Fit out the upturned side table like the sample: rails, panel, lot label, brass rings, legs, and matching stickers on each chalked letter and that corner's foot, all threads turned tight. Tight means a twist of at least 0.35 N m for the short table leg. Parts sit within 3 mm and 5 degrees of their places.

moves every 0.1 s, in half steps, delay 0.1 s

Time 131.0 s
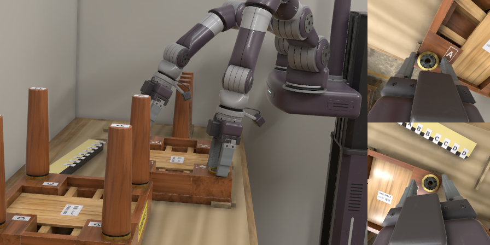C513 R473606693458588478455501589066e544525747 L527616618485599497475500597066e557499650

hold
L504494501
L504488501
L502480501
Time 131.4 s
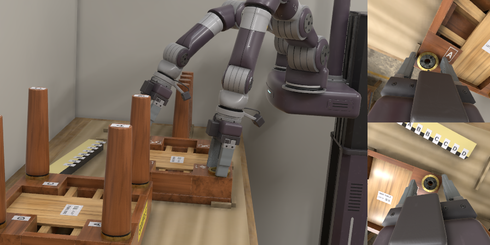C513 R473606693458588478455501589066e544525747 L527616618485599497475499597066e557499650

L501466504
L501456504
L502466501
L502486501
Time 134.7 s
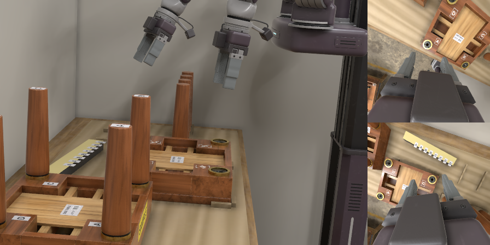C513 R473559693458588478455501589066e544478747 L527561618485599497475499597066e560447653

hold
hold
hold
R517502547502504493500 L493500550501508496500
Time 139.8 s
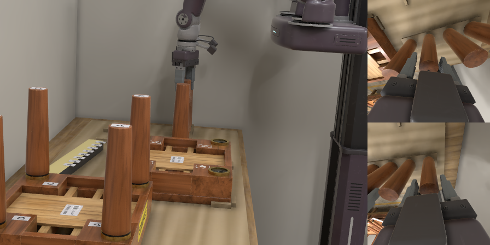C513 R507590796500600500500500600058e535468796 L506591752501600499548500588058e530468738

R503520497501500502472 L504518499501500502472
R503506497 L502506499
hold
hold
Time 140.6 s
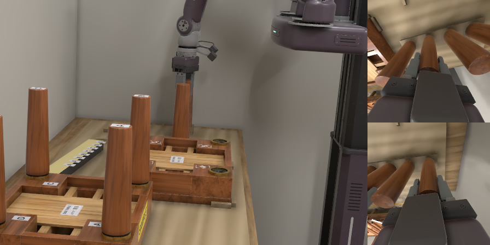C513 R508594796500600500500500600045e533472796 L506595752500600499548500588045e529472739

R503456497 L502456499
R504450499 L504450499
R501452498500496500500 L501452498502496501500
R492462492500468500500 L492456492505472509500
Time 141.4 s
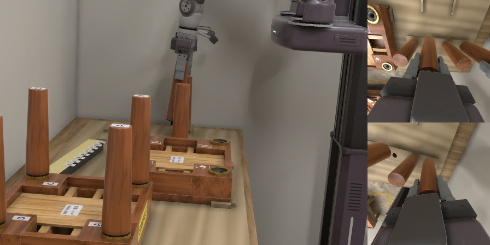C513 R503580793499600500457499590045e537462795 L500578748489599502510499599045e534458733

R461480471502418506500 L460456451505424509500
R465482470503420503500 L461462448504424507500
R469482469502420501500 L465470445503424505500
R473482468502420499500 L469478446503424503500
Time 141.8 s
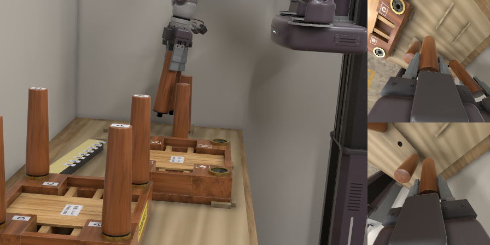C513 R495577787497600500414497551045e536462791 L492570737483599497457495590045e535453727

R477482467500418500500 L475486445505424503500
R481482468500418500500 L481492445507424502500
R484480465500420500500 L488498445506424500500
R486482464499420498500 L490502447506424500500
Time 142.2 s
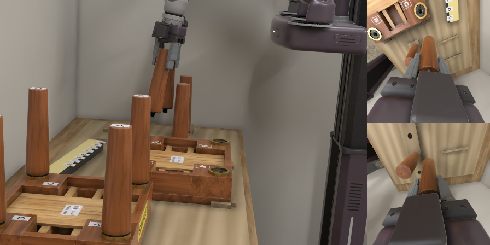C513 R490574780498600500400498495045e535463788 L486568726485599492416492554045e533452721

R484482465499418498500 L492504446506424500500
R482482465500418500500 L492504448506426500500
R482482463500420500500 L492504448506426500500
R480482462500420500500 L492500448506424500500
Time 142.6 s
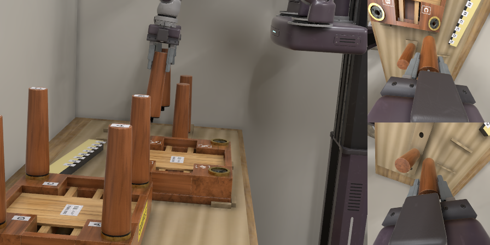C513 R486571772500600500420500440045e534464784 L484569715491599490400491502045e530455714

R478482462501418502500 L492498448507424502500
R478480462499418502500 L490494449507426502500
R479480466499422502500 L489490449507426502500
R485486473501438502500 L485486450507424502500
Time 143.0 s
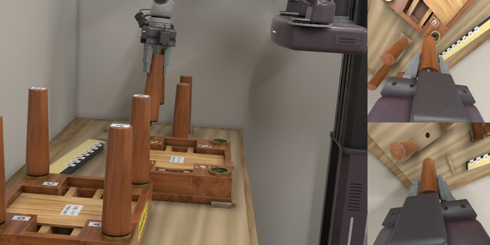C513 R481568764500600500467500406045e533466779 L482569704496600492414492449045e528457707

R491488482501456502500 L483484451507424502500
R498492492498476501500 L480486449508426500500
L481488451508428498500
L486492462508442498500
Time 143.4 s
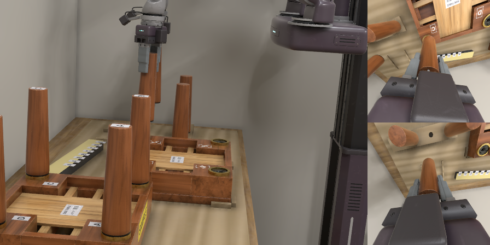C513 R479566761500600500494500400045e533467777 L477567693499600497454497411045e527458699

L493496475506460498500
L499496488502480499500
hold
hold
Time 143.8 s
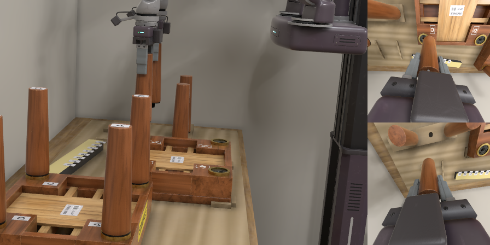C513 R479566761500600500494500400045e533467777 L475567688501600500478500403045e525461694

hold
L503496503500500500500
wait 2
R505496503
hold
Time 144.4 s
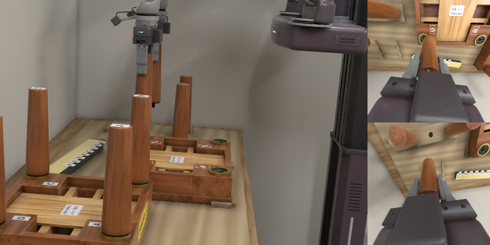C513 R479566761500600500493500400045e533467777 L475567688501600500478500403045e525461694

hold
R503496503
hold
B500502500
B500510500
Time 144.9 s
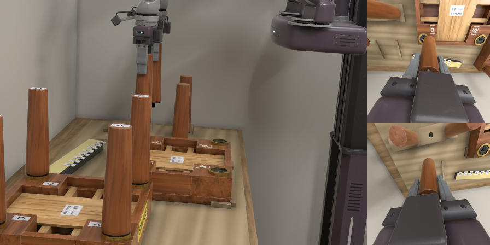C513 R479566761500600500494500400045e533467777 L475567688501600500478500403045e525461694

B500521500
B500533499
B500544499
R503496489502500499500 B500553499
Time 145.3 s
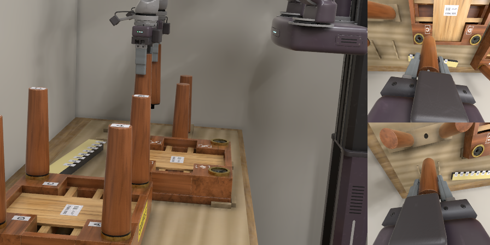C513 R479566753500600499493499400045e533467770 L475567680501600499477500403045e525461687

B500559499
B500562499
B500563499
R503496503 B500562499
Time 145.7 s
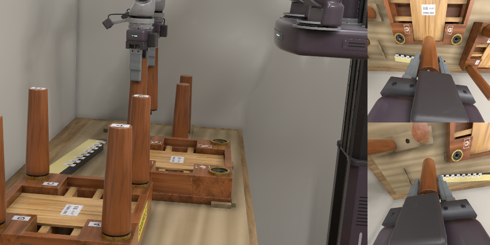C513 R477566727500600500493500400045e531467746 L473567654501600500477500403045e524461663

B500559499
B500554499
B500546499
B500537499
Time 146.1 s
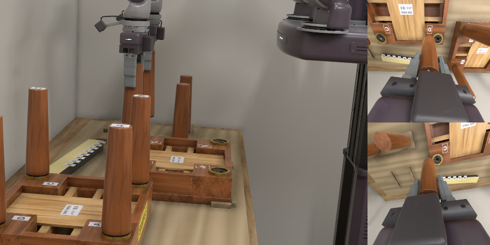C513 R476566703500600500493500400045e530467722 L472567630501600500477501403045e522461639

B500526500
B499514500
hold
hold
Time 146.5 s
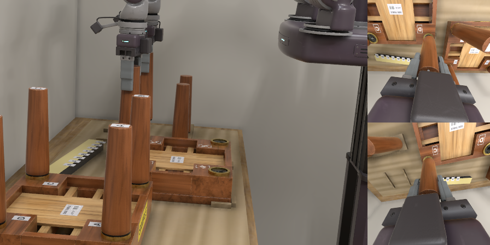C513 R476566694500600501493501400045e529467711 L471567621501600500477501403045e521461627

hold
hold
hold
hold
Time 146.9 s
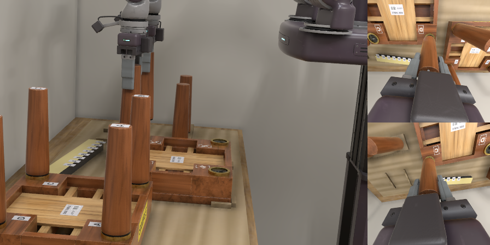C513 R476566695500600500492500400045e530467710 L471567622501600500477500403045e521461627

hold
hold
hold
R501512502 L501510504
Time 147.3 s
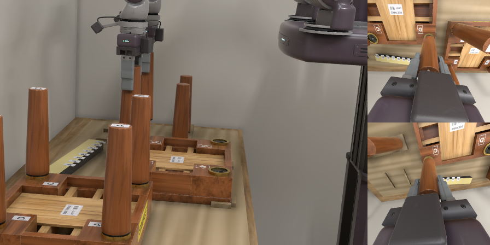C513 R476566695500600500493500400045e530467710 L471567622501600500477500403045e521461627

R498528499 L500524500499500502500
R497528497 L500526500
R499518498 L502516499
R502510501 L504510501
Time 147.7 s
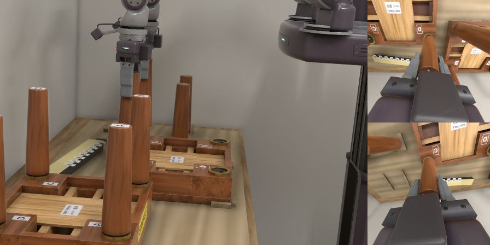C513 R475571694500600500493500400045e528471710 L471572622500600500477500403045e520464627

R507506502 L505504503
R505500503 L505500503
R505500503 L503498503
L502498501
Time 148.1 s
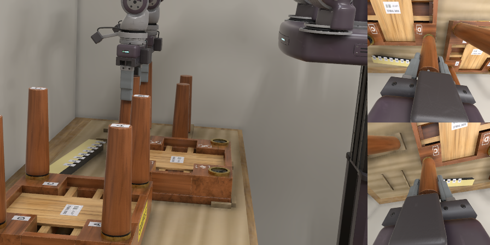C513 R475573694500600500493500400045e528472709 L471574622500600500477500403045e519465627

hold
hold
hold
hold
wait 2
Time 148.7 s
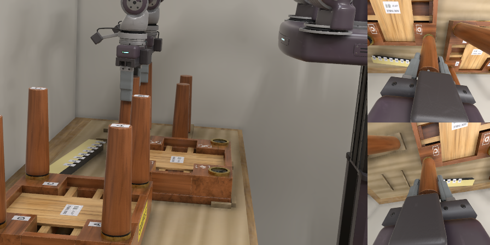C513 R475574694500600500493500400045e528473709 L471574621500600500477500403045e519465627

R504494501 L505494505
hold
hold
L502496501
hold
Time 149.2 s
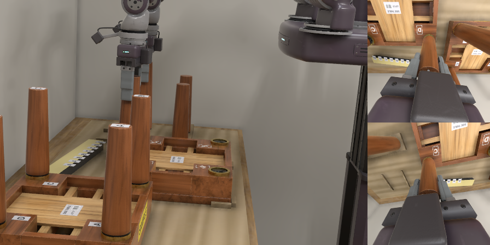C513 R475573694500600500493500400045e528472709 L471574622500600500477500403045e519465627

hold
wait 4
R501496502501500502500 L502496501501500498500
L502498499501500496500
R501500504 L500500500
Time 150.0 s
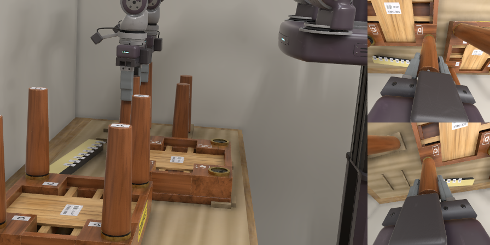C513 R475573694499600501493500400045e528472709 L471574622502600500477501403045e519466627

R503502503 L502502501
R503504503 L502502501
R504504501 L502504501
R504506501 L502506501
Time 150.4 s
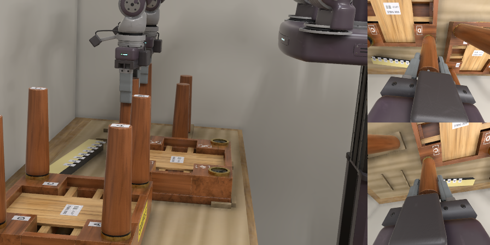C513 R475575694499600501493500400045e527473709 L471575621502600500477501403045e519467627

R502508501 L503506503
L505502503
L502500501500500500500
hold
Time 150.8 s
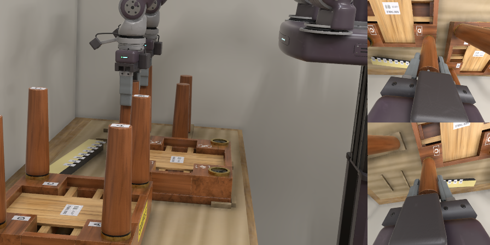C513 R475576694500600501493501400045e527475709 L471577622502600500477501403045e518469627

hold
R502498501499512502500 L502498501501514502500
R502498501499532502500 L502498501501532504500
R502498501498564501500 L502496501501564502500
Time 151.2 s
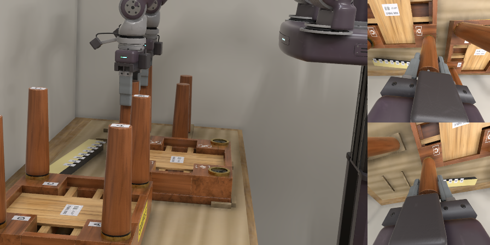C513 R475576694499600501487501401045e527474709 L471577622502600500470501405045e518469627

R502498501498592501500 L502496501501592502500
R502498501498606501500 L502496501500608500500
R502498501498610501500 L502496501500610500500
R502498501499610502500 L502496501500610500500
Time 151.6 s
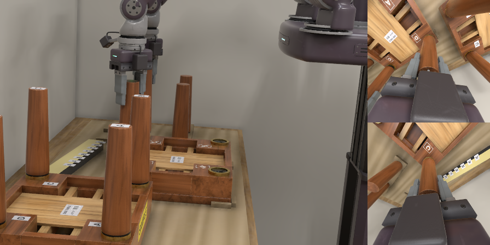C513 R475576694500600501429500430045e527474709 L471577622501600500418501443045e518468627

R502498501499612502500 L502496501501612502500
R502498501499610502500 L502496501501612502500
R502498501499610502500 L502496501500610500500
R502498501499610502500 L502496501501610502500
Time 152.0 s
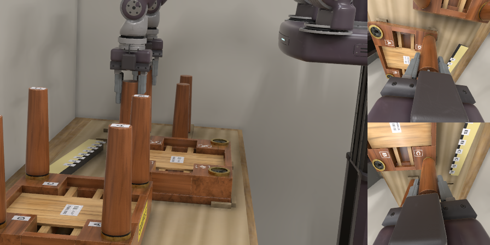C513 R475576694500600501400500501045e527474709 L471577622501600500402501519045e518468627

R502498501499610502500 L502496501501612502500
R502498501501610502500 L501496502501612502500
R502498501500610500500 L501496502501610502500
R502498501500610500500 L501496502501610502500
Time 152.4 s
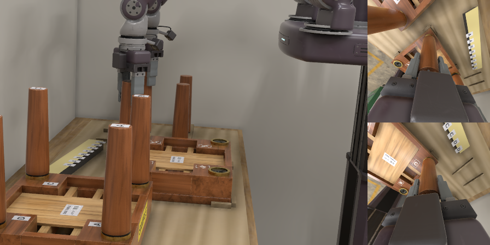C513 R475576694499600500431500572045e527474709 L471577622501600500445501584045e518468627

R502498501500610500500 L501496502501610502500
R502498501500610500500 L501496502500610500500
R504498501500610500500 L501496502502610499500
R504498501500610500500 L501496502502610499500
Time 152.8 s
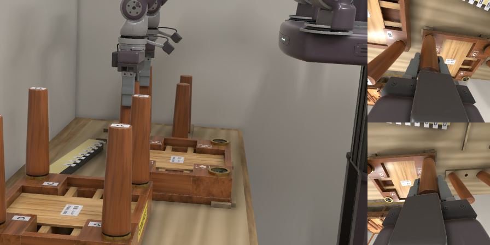C513 R475576694499600500504500600045e527474709 L471577622501600499521500598045e518468627

R504498501500610500500 L501496502502610501500
R504498501500610500500 L501496502502612501500
R504498501500610500500 L501496502502612499500
R502498501498610501500 L501496502500610500500
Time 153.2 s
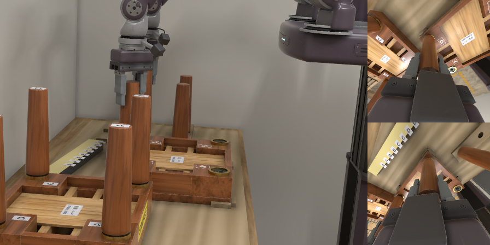C513 R475576694499600501574500567045e527474709 L471577622501600500585500552045e519468627

R502498501498610501500 L501496504500610500500
R502498501498610501500 L501496504500610500500
R502498501498610501500 L503496503500610500500
R502498501498610501500 L503496503500610500500
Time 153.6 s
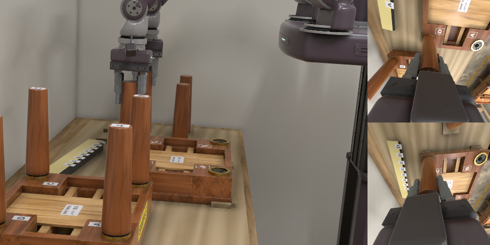C513 R475576694499600500600501495045e527475709 L471577622501600500597499476045e519468627

R502498501500610500500 L503496503502612499500
R502498501500612500500 L503496503500612500500
R502498501498604501500 L503496503500604500500
R502494501498566501500 L503494503500566500500
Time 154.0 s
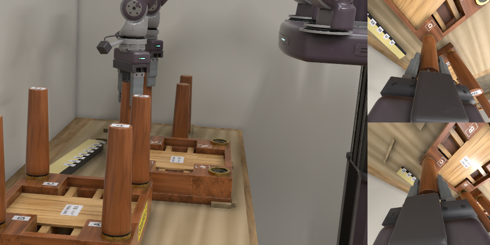C513 R475576694499600501566501425045e527475709 L471577622501600500551500414045e519469627

R502492501 L502490501500526500500
R502490501500504500500
hold
hold
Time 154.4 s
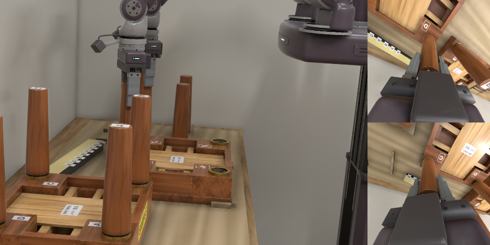C513 R475576694499600501550501413045e527474709 L471577622501600500532500405045e519468627

R502496501499500502511 L502494501500500500511
R502498501499492502500 L503496503500492500500
R502498501500454500500 L503498503500452500500
R505502503502412499500 L502502501500412500500
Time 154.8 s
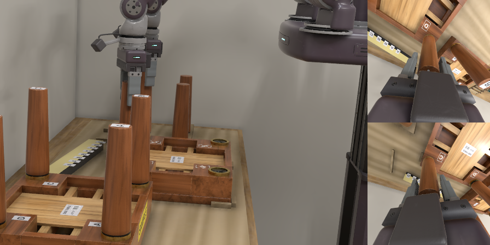C513 R475576694498600500555501416056e527474709 L471577622501600500538500407056e519468627

R502502501500390500500 L502502501500390500500
R502500501500386500500 L502500501500384500500
R502498501500384500500 L504498501498384501500
R505498503500384500500 L504496501498384501500
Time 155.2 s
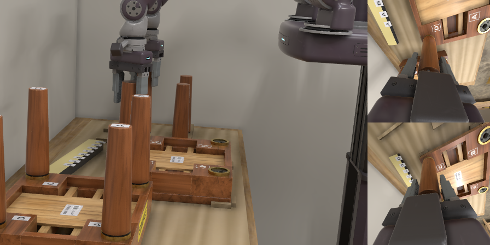C513 R475577694499600500598501479056e527474709 L471577622501600500592500461056e519469627

R505498503500384500500 L505496503500384500500
R503498503500386500500 L503498503500386500500
R502498501500384500500 L502498501500386500500
R502498501500384500500 L502498501500384500500
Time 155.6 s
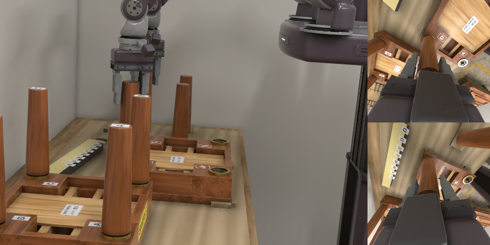C513 R475576694499600500581501558056e527474709 L471577622500600500591500542056e519469627

R502498501500384500500 L502498501500384500500
R502498501501386502500 L502498501500386500500
R502498501501386502500 L502498501500384500500
R502498501502386499500 L502496501500384500500
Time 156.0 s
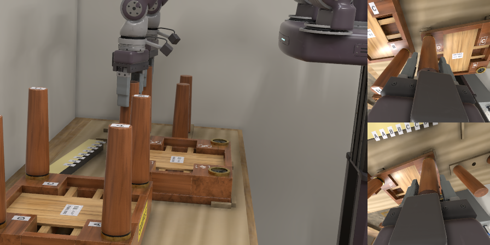C513 R475577694499600500511500599056e527474709 L471577622501600500530500595056e519469627

R502498501502384499500 L502496501500386500500
R502498501500384500500 L502498501500386500500
R502498501500386500500 L502498501500384500500
R502498501500386500500 L502498501500384500500
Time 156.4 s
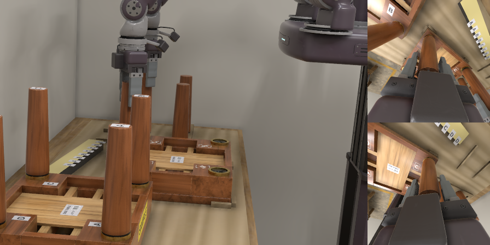C513 R475577694499600500434499575056e527475709 L471577622501600500450500586056e519469627

R502498501501384502500 L502496501500386500500
R503498503501384502500 L502496501500386500500
R505498503500384500500 L502498501498384501500
R502498501500386500500 L502498501498384501500
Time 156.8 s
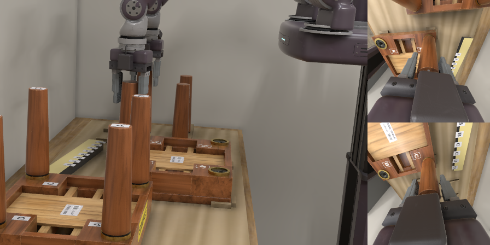C513 R475577694499600500400499502056e527474709 L471577622501600500402501521056e519469627

R502498501500386500500 L503498503500386500500
R502498501501384502500 L503498503500386500500
R502498501501384502500 L502498501500384500500
R502498501500386500500 L502498501498384501500
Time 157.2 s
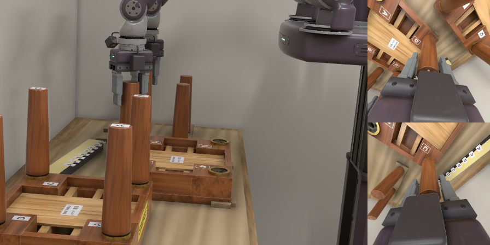C513 R475577694499600500432499427056e527475709 L471577622501600500419501442056e519469627

R502498501500386500500 L502498501498386501500
R502498501501400502474 L502498501500402500474
R502498501501476502500 L502498501500476500500
R502498501500562500500 L504498501500560500500
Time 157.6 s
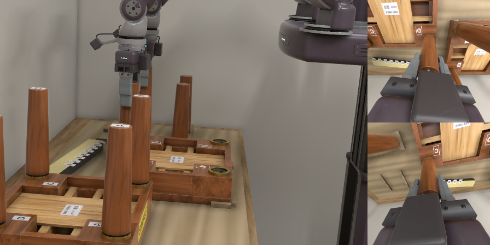C513 R475577694499600500497500400045e527475709 L471577622501600500478500403045e519469627

R502498501500606500500 L504498501501606502500
R502498501500616500500 L502498501501616502500
R502498501500616500500 L502498501500618500500
R502498501498616501500 L502498501500618500500
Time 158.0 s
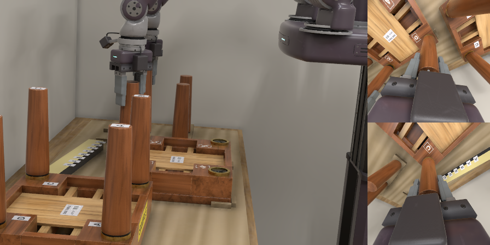C513 R475577694499600500431500428045e527475709 L471577622501600500419501442045e519469627

R502498501498616501500 L502498501500616500500
R502498501498616501500 L502498501500616500500
R502498501498616501500 L502498499500616500500
R502498501498616501500 L502498499500616500500
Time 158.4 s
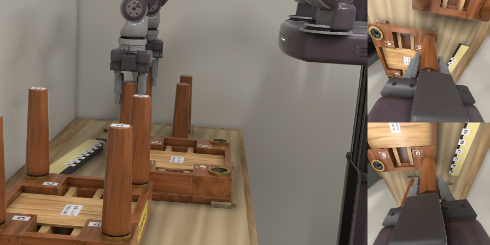C513 R475577694499600500400499502045e527475709 L471577622501600500402501522045e519469627

R502498501500616500500 L502498499500614500500
R502498501500616500500 L502498499500614500500
R502498501500616500500 L500498500500616500500
R502498501500614500500 L501498502501616502500
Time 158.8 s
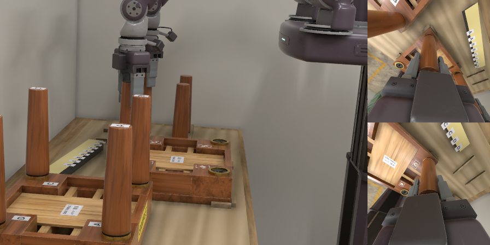C513 R475577694499600500435499576045e527475709 L471577622501600500450501587045e519470627

R502498501500616500500 L501498502501616502500
R502498501498616501500 L501498502501616502500
R502498501498616501500 L501498502500616500500
R502498501498614501500 L501498502500616500500
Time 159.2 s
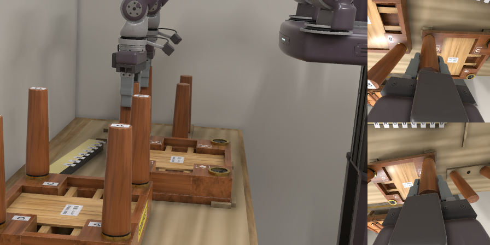C513 R475577694499600501512500599045e527475709 L471578622501600500531500595045e519470627

R502498501498616501500 L501498502502616499500
R502498501498616501500 L501498502502614499500
R502498501498616501500 L501498504502616499500
R502498501498616501500 L501498504502616499500
